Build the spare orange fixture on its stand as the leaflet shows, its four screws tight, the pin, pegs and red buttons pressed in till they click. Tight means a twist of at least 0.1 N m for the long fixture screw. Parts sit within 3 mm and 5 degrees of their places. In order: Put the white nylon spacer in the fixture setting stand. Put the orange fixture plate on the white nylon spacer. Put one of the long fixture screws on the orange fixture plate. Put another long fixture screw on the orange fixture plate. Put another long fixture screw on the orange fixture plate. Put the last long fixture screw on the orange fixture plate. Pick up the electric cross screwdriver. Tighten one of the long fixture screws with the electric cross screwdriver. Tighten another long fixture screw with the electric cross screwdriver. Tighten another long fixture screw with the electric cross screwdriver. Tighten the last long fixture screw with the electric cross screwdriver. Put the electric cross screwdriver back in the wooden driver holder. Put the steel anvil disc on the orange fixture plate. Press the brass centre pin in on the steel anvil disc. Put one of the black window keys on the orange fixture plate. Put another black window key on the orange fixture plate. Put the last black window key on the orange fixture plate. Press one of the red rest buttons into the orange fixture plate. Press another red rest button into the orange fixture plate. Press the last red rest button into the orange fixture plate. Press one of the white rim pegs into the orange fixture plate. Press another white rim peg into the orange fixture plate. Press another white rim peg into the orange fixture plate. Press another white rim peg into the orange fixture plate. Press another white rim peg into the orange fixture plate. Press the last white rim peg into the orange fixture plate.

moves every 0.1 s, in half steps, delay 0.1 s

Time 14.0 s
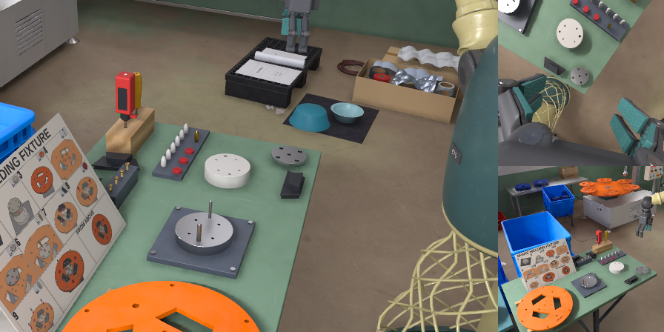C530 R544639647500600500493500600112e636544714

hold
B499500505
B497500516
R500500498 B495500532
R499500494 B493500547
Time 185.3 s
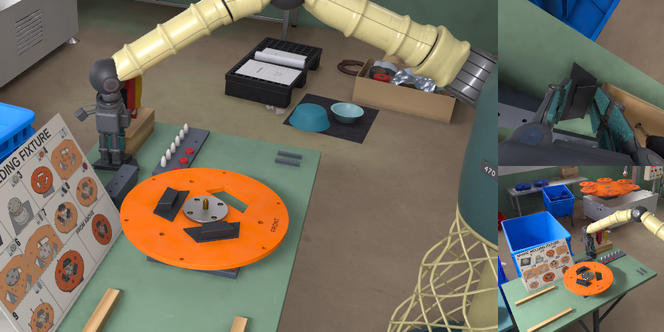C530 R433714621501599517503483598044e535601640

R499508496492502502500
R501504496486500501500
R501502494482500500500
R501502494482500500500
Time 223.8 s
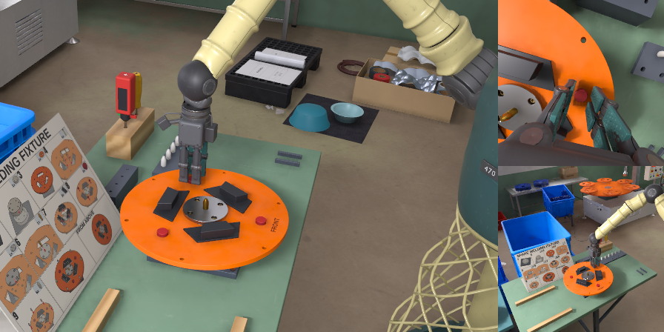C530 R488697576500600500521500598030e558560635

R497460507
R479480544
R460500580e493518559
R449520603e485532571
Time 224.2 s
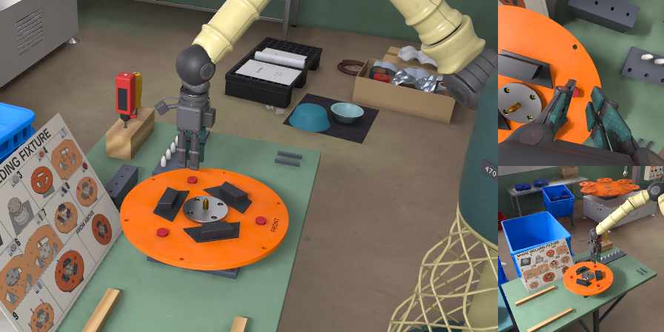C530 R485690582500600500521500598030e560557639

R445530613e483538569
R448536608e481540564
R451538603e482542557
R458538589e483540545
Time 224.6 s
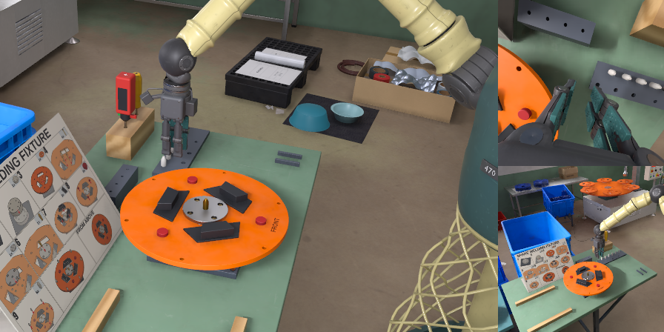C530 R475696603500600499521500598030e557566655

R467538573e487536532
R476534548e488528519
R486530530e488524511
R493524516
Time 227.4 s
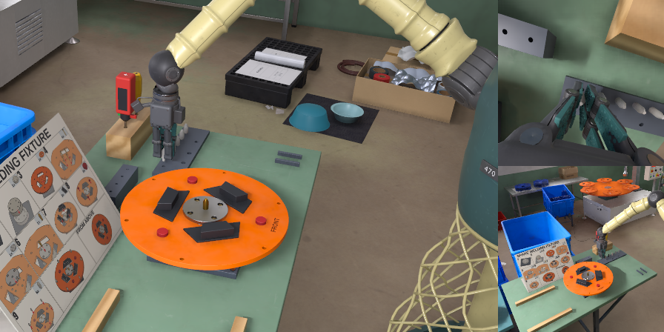C530 R466708621500600500521500598008e551577663

R512404436e526448472
R520422403e517454447
R523448382e505468431
R525474374e497478421
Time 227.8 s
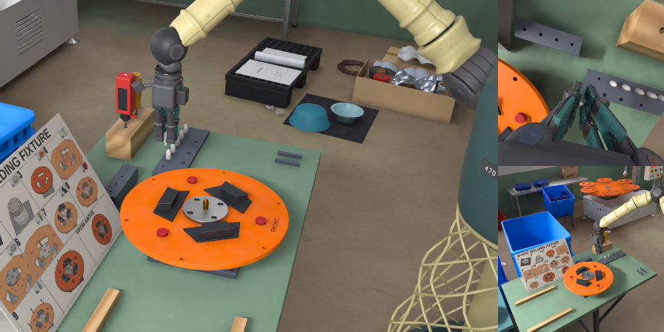C530 R469690606500600500521500598008e557567657

R524488370e494486417
R525492372e494492419
R527488371e496494417
R527490371e498496416
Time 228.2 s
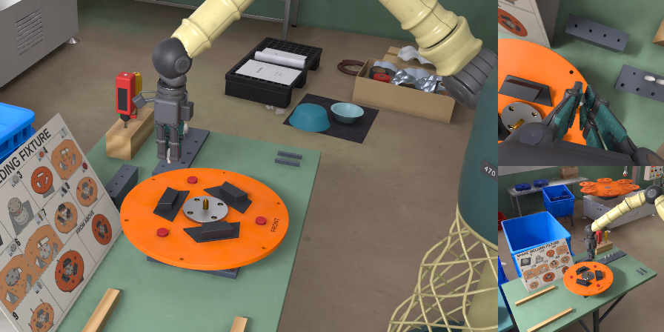C530 R474687581500600500521500598008e556563639

R525490372e498500416
R525490372e500502416
R527490373e501506414
R526490375e504510415
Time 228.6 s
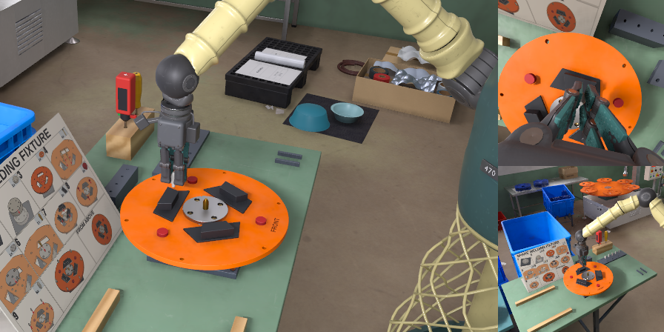C530 R480685549500600501521499598008e556562619

R525492374e505514413
R523494374e506518415
R524502378e506522415
R522512395e502526426
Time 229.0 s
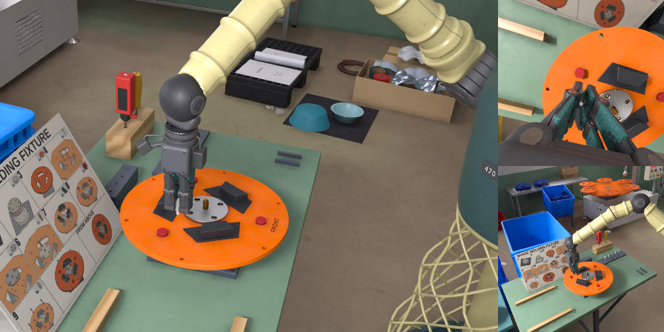C530 R485684524500600501521499598008e557565600

R517524420
R511532446
R506536470
R501530487
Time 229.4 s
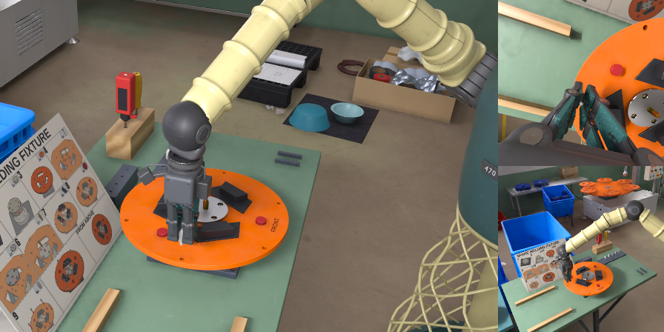C530 R489690505500600500521500598008e557571585

R500520498
R500512500
R502508500
hold
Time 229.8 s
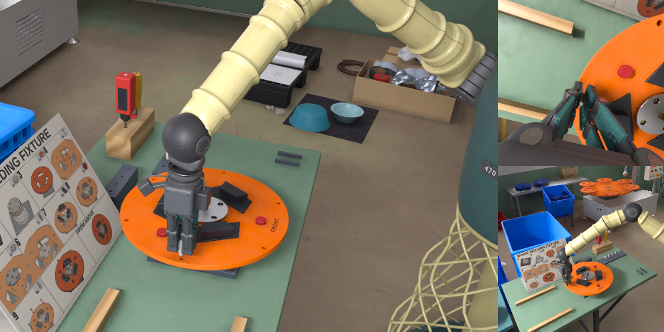C530 R489694504500600500521500598008e556574583

R500500502
hold
hold
hold
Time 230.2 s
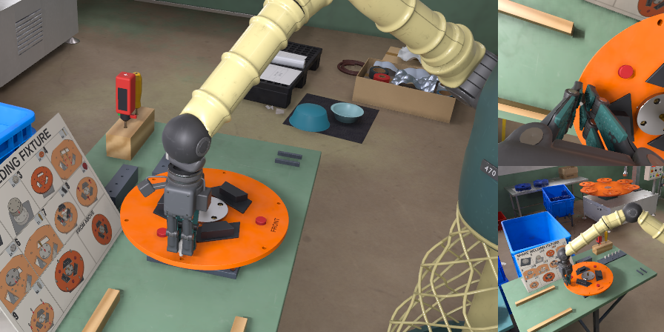C530 R489694504500600500521500598008e556574583

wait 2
R502502500
R502506498
R502508498
R500508500
R500510500
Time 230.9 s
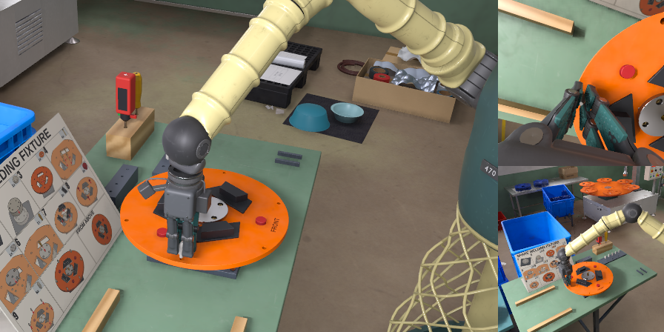C530 R489695504500600500521500598008e556575582

R500510500
R500512500
R500516500
R500520500
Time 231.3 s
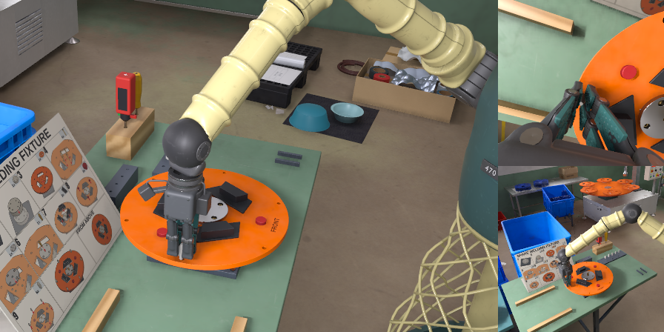C530 R489696504500600500521500598008e556575582

R500526500
R500530500
R500534500
R500504498
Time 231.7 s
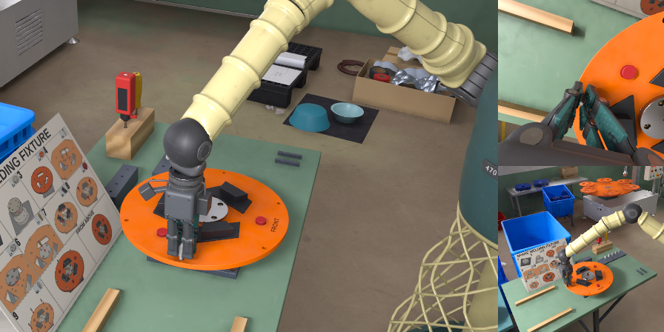C530 R489696504499600499521501598008e556575582

hold
hold
hold
R500504500
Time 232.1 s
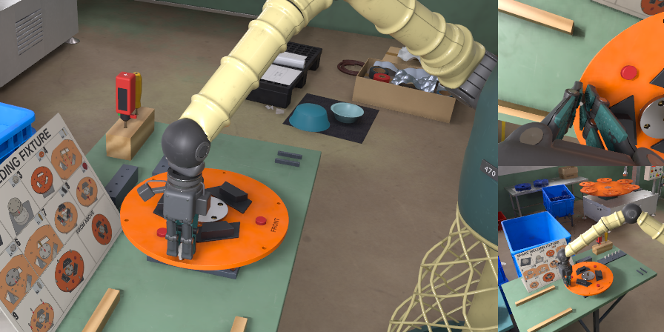C530 R489696504500600500521500598008e556575582

hold
R502504500
R502506500
hold
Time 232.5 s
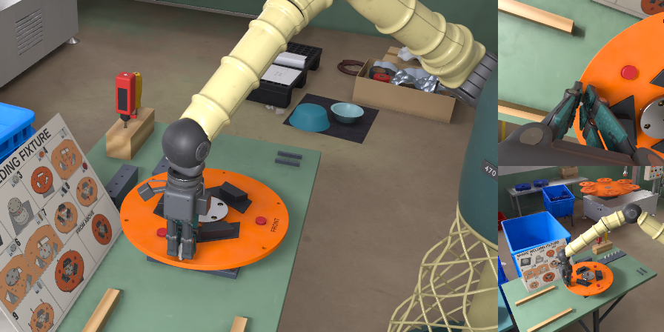C530 R489696504500600500521500598008e556575582

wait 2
R500508498
R498506498
R498506500
R500506502
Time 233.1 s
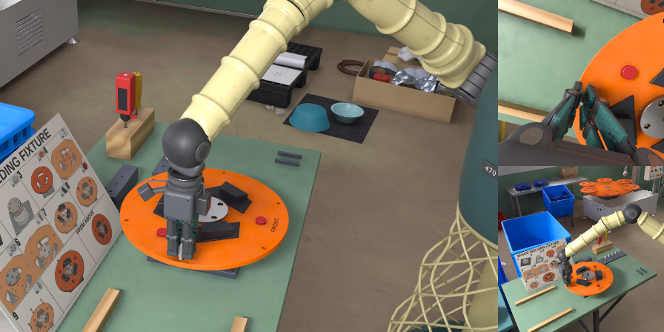C530 R489696504500600500521500598008e556576582

hold
R500506502
R501506504
R502508502
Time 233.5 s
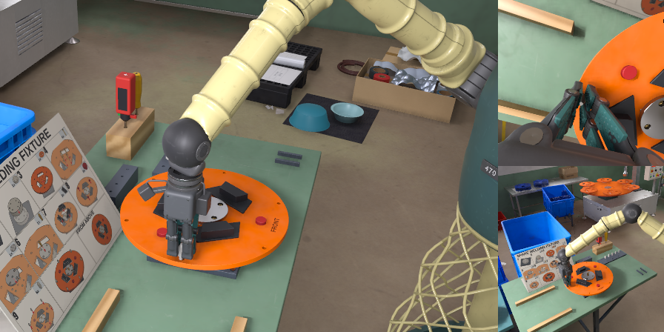C530 R489696504500600499521501598008e556575582

R504506501
R504506499
R502506498
R500504498
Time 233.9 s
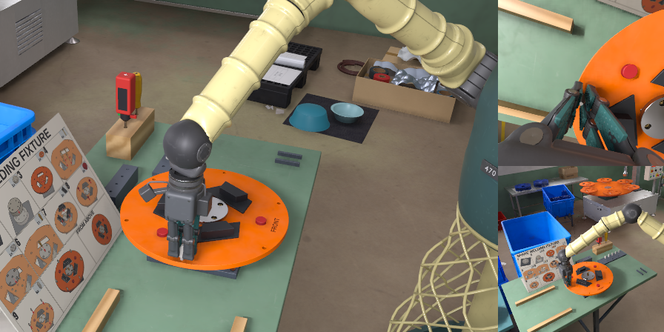C530 R489697504500600500521500598008e556575582

hold
R500504500500500500500
R500506500
R500510500
R500510500
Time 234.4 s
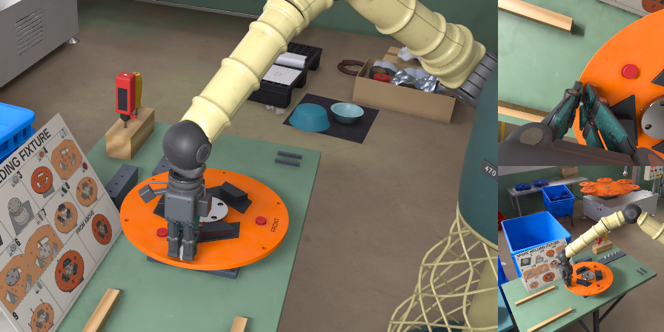C530 R489697504500600500521500598008e556576582

R500510498
R500514498
R502516500
R502516500
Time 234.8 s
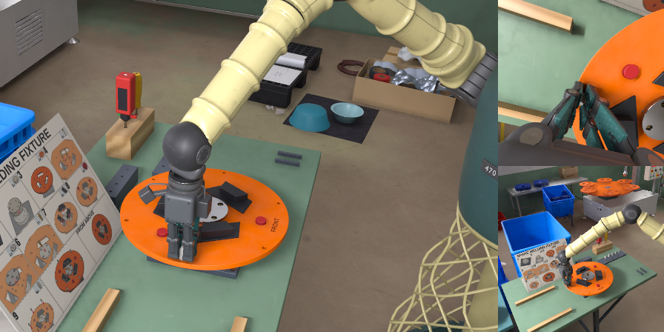C530 R489698504500600500521500598008e556576581

R500514500502500498500
R500514500
R502516500
R502518500
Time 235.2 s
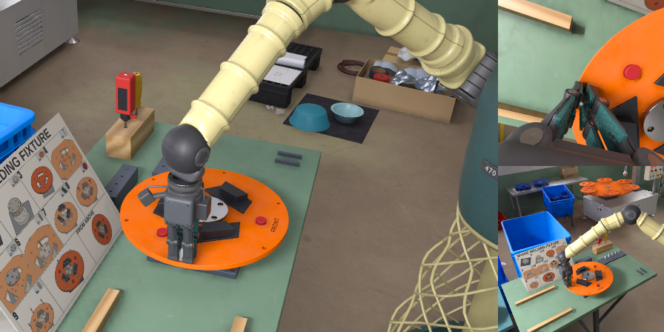C530 R489699504501600501521499598008e555577581

hold
R500520500
hold
R500522500
hold
R498502498
hold
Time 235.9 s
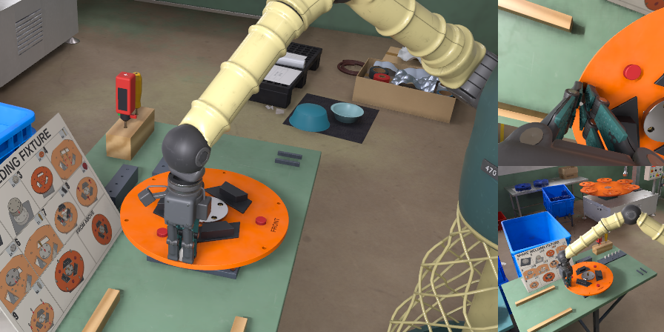C530 R489699504500600501521499598008e555577581

hold
hold
hold
R498500498
R498498498
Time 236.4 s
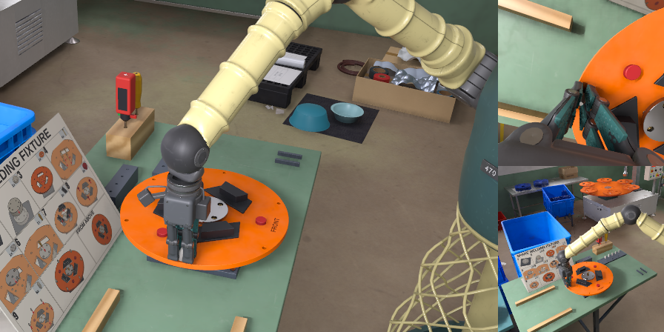C530 R489699504501600501521499598008e555577581

hold
hold
R500500500500500500500
hold
hold
hold
R500500500500500500521
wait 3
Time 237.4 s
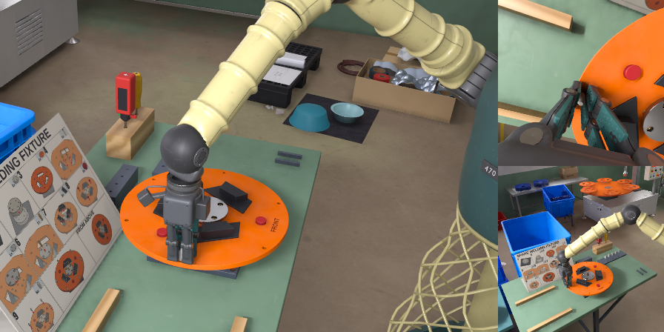C530 R489699504502600501521499598013e555577581

R502492498
R500478498500500502500
R498460500
R500442500
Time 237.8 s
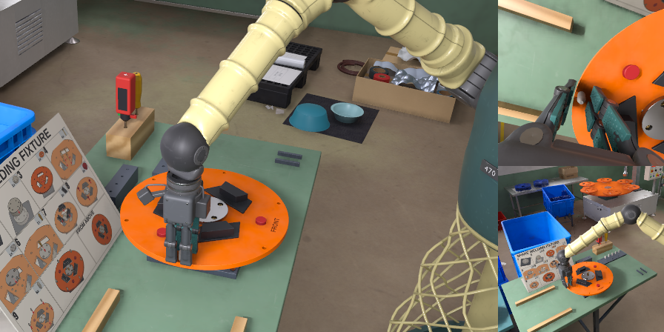C530 R489697504501600501521499598029e556576581

R498438519
R490454566
R481476609e495464587
R476496632e488472601
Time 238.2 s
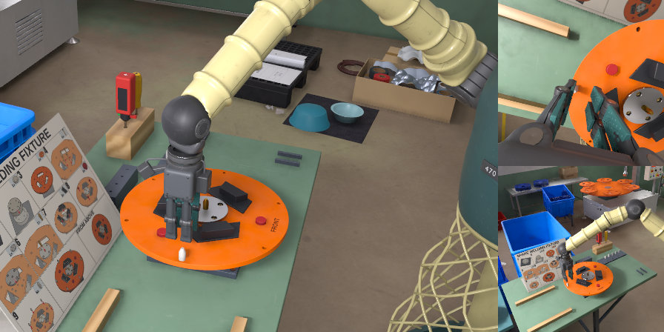C530 R488685510500600501521499598029e559568587

R477508638
R480512633
R480514633e492490594
R478514634
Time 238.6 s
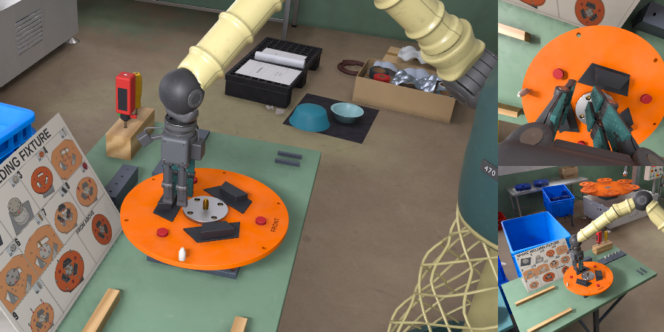C530 R483686540500600501521499598029e557563608

R476514634
R477514636
R478514634e498504593
R480514629e500510590
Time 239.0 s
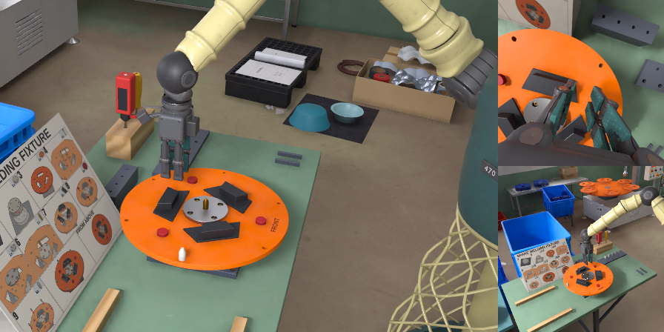C530 R478689570501600500521499598029e556562629

R478514630e504510583
R479514628e506512581
R483514625e505514579
R481518625e505518577
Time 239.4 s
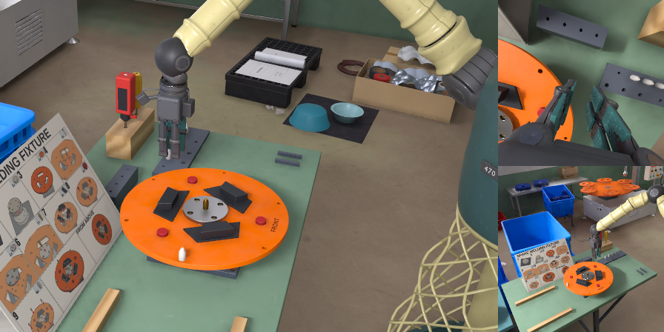C530 R474692595501600500521499598029e557564649

R481526619e503524569
R485534598
R489538572
R493538544
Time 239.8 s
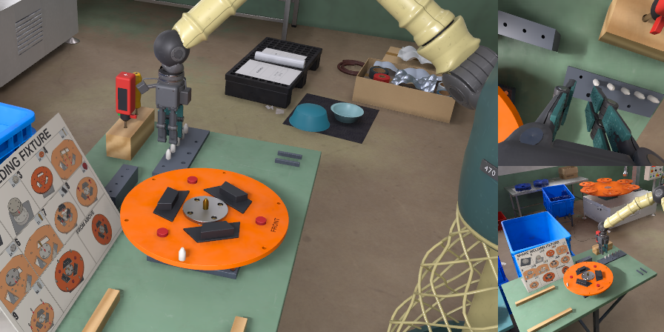C530 R469699625501600500521499598029e557570665

R497536523
R498528511
R501518504
R502508500
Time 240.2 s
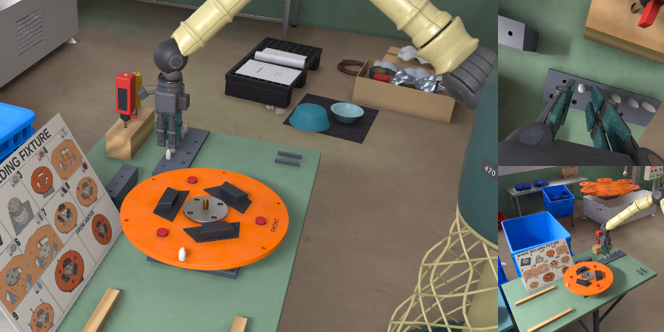C530 R468706632501600501521499598029e555574667

R502504498
hold
hold
hold
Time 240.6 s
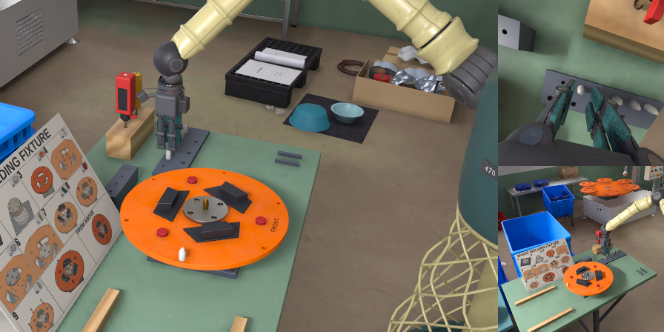C530 R468708632501600501521499598029e554575667

hold
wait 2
R502514500
R502530500498500500500e489520507
R500538498e487524507
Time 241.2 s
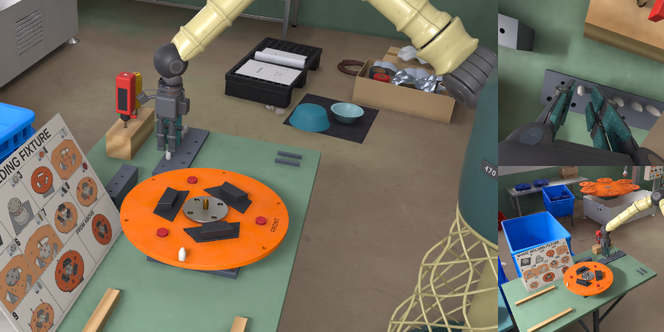C530 R468710632501600501521499598029e554575667

R500534500
R502518498
hold
hold
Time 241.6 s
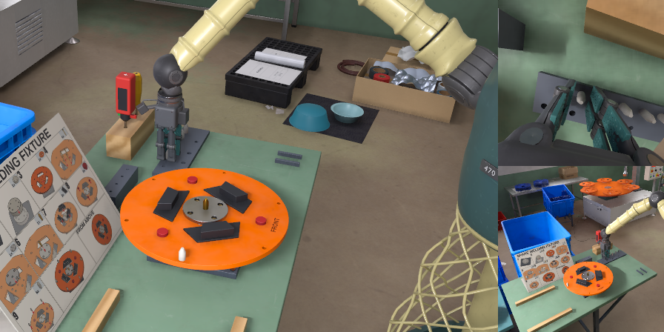C530 R468716632501600500521500598029e551579667

R500498500
hold
hold
R502498498500500500471
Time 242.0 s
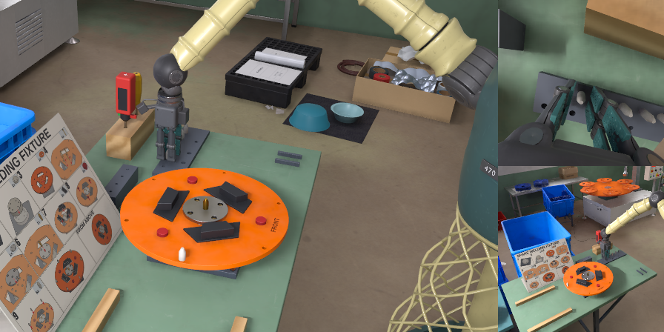C530 R468716632501600500521500598029e551579667

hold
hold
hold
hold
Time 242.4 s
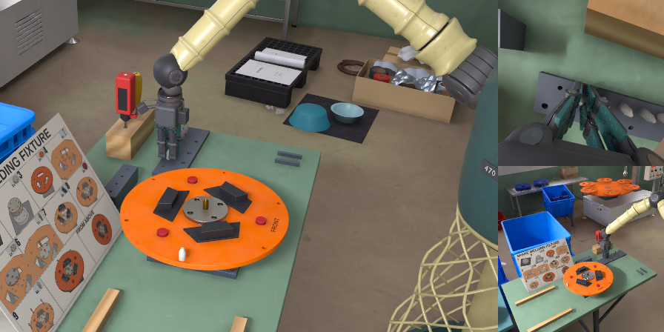C530 R468716632501600500521500598008e551579667

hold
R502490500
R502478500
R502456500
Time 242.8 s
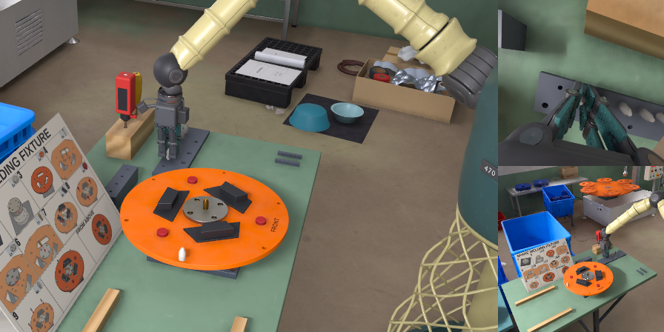C530 R468715632501600500521500598008e552579667

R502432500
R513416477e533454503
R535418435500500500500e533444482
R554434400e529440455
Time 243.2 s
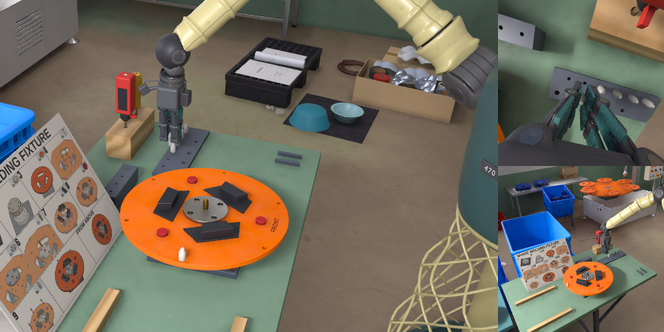C530 R469702630500600500521500598009e557571668

R564454383e523444438
R567468377e518454433
R567476377e515460429
R567480377e515464427
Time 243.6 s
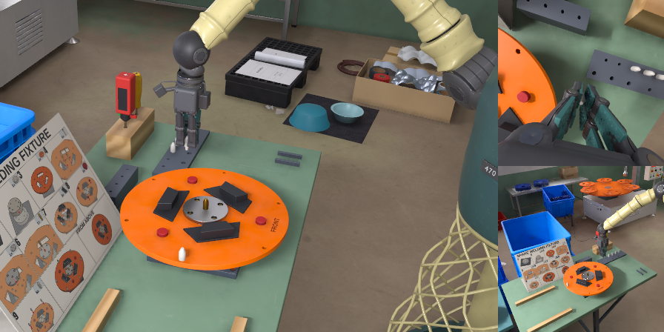C530 R482691606500600500521500598008e563559655

R567480377e517468427
R567478377e518470424
R567478377e518474424
R565480377e518476424
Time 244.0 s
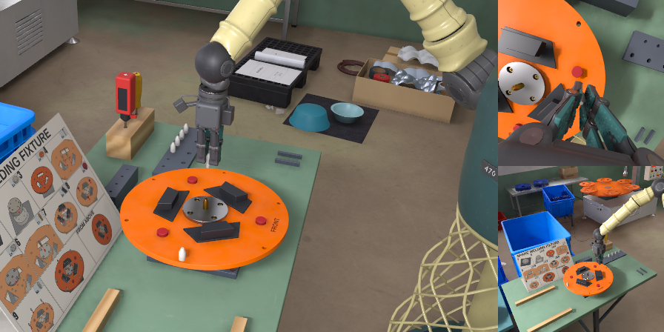C530 R499686576500600501521499598008e567551638

R567482379e520480422
R565480379e524482423
R563478379e524486423
R564482381e524490423
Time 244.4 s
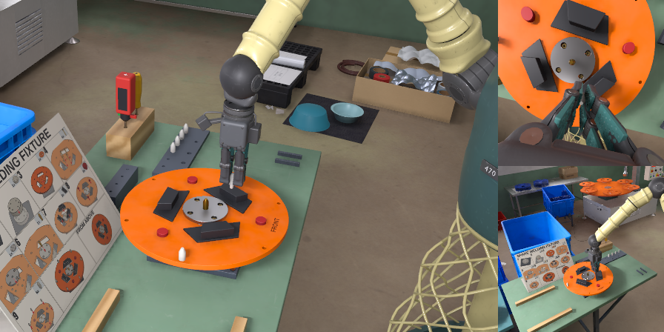C530 R511683552500600501521499598008e572545620

R564490381e523494421
R560506390e517504420
R548526410e506514427
R533544437e495522442
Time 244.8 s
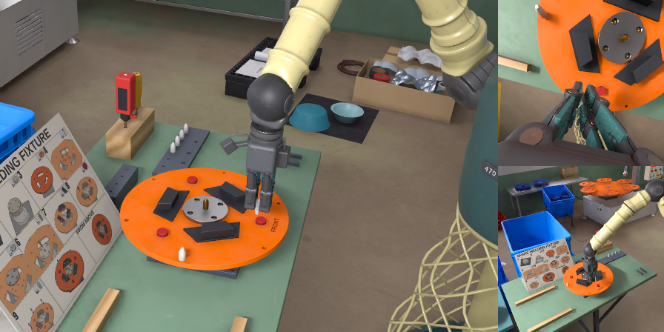C530 R525681527500600501521499598008e577544601

R517550466e487522460
R507544484
R503530495
R502520500
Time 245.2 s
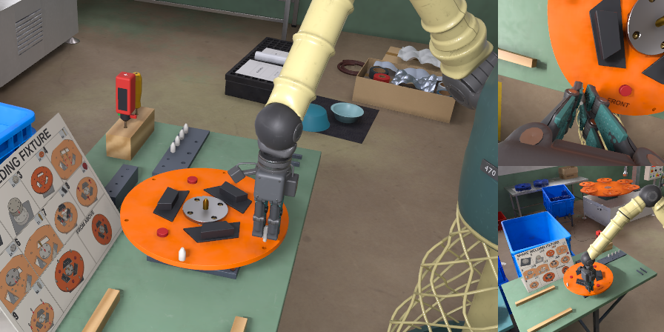C530 R530692517501600500521500598008e576549590

R500510500
hold
hold
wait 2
R500500500
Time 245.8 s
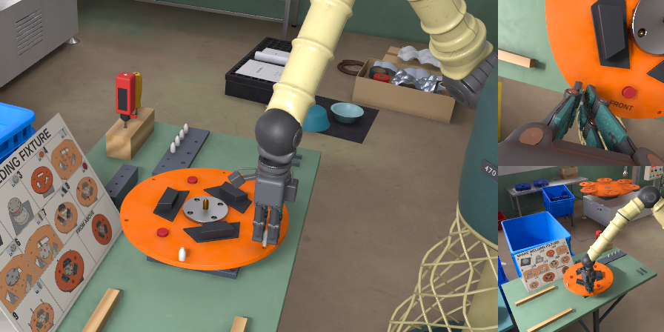C530 R530694517500600500521500598008e575550589

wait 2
R500502502
R501506504
R501508504
R500510502
R502510500
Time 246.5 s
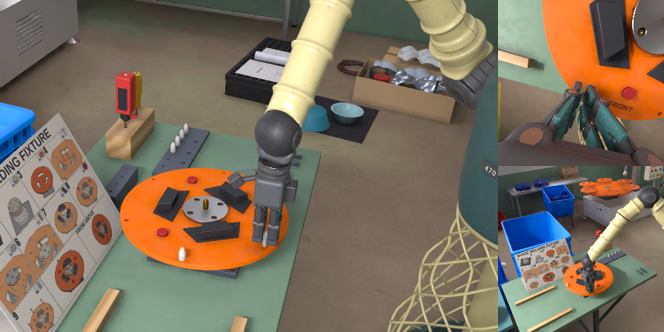C530 R530695518500600500521500598008e574550589

R502510500
R500510500
R500514500
R500516500
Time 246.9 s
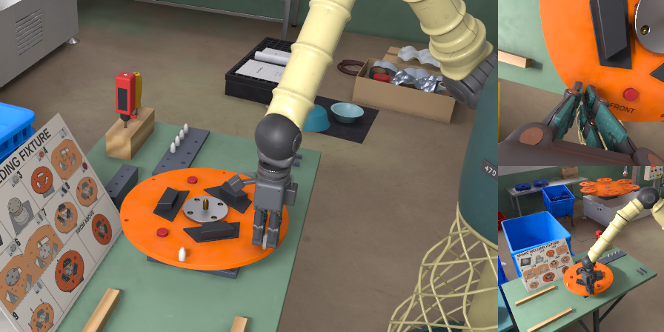C530 R530697518500600500521500598008e574551588

R500516500
R500520500
R500522500
R500518500
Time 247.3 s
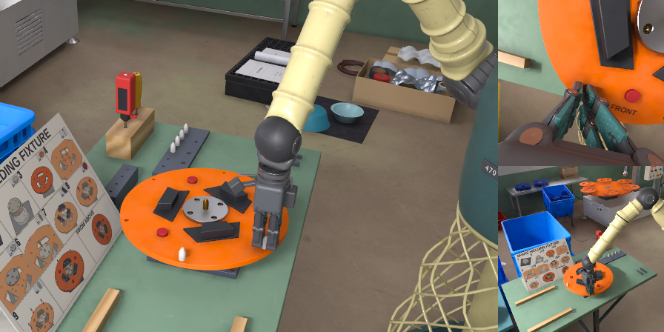C530 R530698518500600500521500598008e573552587

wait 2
R500508500
R500498500
hold
R500496500
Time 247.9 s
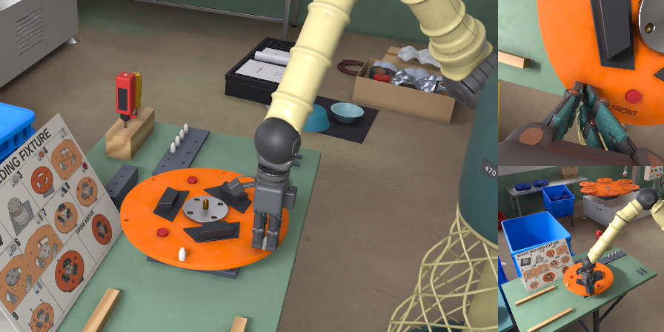C530 R530698518501600500521500598008e574552587

hold
hold
R500500500
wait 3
R500500500500500500521
hold
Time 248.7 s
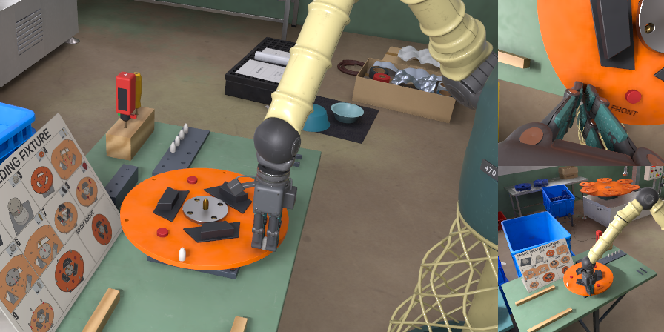C530 R530698518501600500521500598008e574552587

hold
hold
R502492500
R502476500
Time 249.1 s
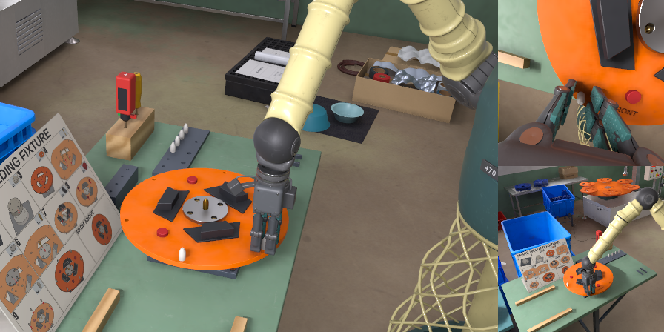C530 R530698518501600500521500598029e573552587

R500458500
R500442500
R492438518
R470456566e499478570
